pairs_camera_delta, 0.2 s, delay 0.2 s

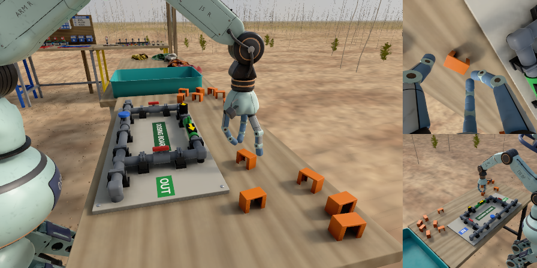R 107 17 676, 1 90 44, -58 -36 73, 50, tips 0 -78 146, 9 5 146, -9 5 146. Base. Camera 1197, -1 -90 -43

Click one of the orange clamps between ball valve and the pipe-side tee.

position x=+1 y=+19 z=+11 rotation rx=-0.3 ry=-0.6 rz=+0.2 grip=-1 thumb thumb_x=+0 thumb_y=+0 thumb_z=+0 index index_x=+0 index_y=+0 index_z=+0 middle middle_x=+0 middle_y=+0 middle_z=+0
